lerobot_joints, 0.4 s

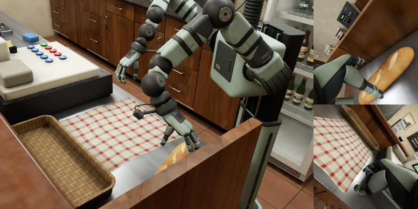R joints 134 36 55 121 46 5 -31, 485 -108 102, -1 1 -100, 91 41 0, 41, tips 13 12 104, 18 66 105, 3 67 105, -10 67 102. L joints 138 -7 -4 98 43 -62 99, 432 328 85, -2 1 -100, 69 -72 -2, 81, tips 13 10 103, 18 -89 104, 3 -89 105, -11 -90 102. Torso joints 710. Base. Camera 721 949 632, -28 -81 -51, -96 29 7
{"right_j1.pos": 133.9, "right_j2.pos": 36.5, "right_j3.pos": 55.1, "right_j4.pos": 120.7, "right_j5.pos": 46.0, "right_j6.pos": 4.8, "right_j7.pos": -30.9, "right_grip.pos": 51, "right_thumb_x.pos": 12.8, "right_thumb_y.pos": 12.5, "right_thumb_z.pos": 104.3, "right_index_x.pos": 17.6, "right_index_y.pos": 66.3, "right_index_z.pos": 105.1, "right_middle_x.pos": 3.5, "right_middle_y.pos": 66.6, "right_middle_z.pos": 105.1, "right_ring_x.pos": -10.4, "right_ring_y.pos": 67.1, "right_ring_z.pos": 102.3, "left_j1.pos": 138.1, "left_j2.pos": -6.8, "left_j3.pos": -3.6, "left_j4.pos": 97.5, "left_j5.pos": 43.4, "left_j6.pos": -61.8, "left_j7.pos": 98.8, "left_grip.pos": 100, "left_thumb_x.pos": 12.6, "left_thumb_y.pos": 10.3, "left_thumb_z.pos": 103.3, "left_index_x.pos": 17.7, "left_index_y.pos": -89.0, "left_index_z.pos": 104.3, "left_middle_x.pos": 3.3, "left_middle_y.pos": -89.5, "left_middle_z.pos": 105.3, "left_ring_x.pos": -10.5, "left_ring_y.pos": -90.1, "left_ring_z.pos": 102.1, "t1.pos": 709.9, "forward.pos": 0.0, "left.pos": 0.0, "turn_left.pos": 0.0}

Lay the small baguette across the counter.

{"right_j1.pos": 134.0, "right_j2.pos": 36.4, "right_j3.pos": 55.1, "right_j4.pos": 120.8, "right_j5.pos": 46.1, "right_j6.pos": 4.8, "right_j7.pos": -30.8, "right_grip.pos": 52, "right_thumb_x.pos": 12.2, "right_thumb_y.pos": 12.2, "right_thumb_z.pos": 103.9, "right_index_x.pos": 17.6, "right_index_y.pos": 66.1, "right_index_z.pos": 105.1, "right_middle_x.pos": 3.4, "right_middle_y.pos": 66.8, "right_middle_z.pos": 104.8, "right_ring_x.pos": -10.4, "right_ring_y.pos": 66.9, "right_ring_z.pos": 102.3, "left_j1.pos": 131.6, "left_j2.pos": -4.2, "left_j3.pos": -1.5, "left_j4.pos": 96.7, "left_j5.pos": 42.5, "left_j6.pos": -56.1, "left_j7.pos": 102.9, "left_grip.pos": 89, "left_thumb_x.pos": 12.8, "left_thumb_y.pos": 1.7, "left_thumb_z.pos": 104.3, "left_index_x.pos": 17.7, "left_index_y.pos": -79.8, "left_index_z.pos": 105.4, "left_middle_x.pos": 3.3, "left_middle_y.pos": -82.2, "left_middle_z.pos": 105.2, "left_ring_x.pos": -10.5, "left_ring_y.pos": -82.1, "left_ring_z.pos": 102.2, "t1.pos": 710.0, "forward.pos": -0.1, "left.pos": -0.2, "turn_left.pos": 0.0}
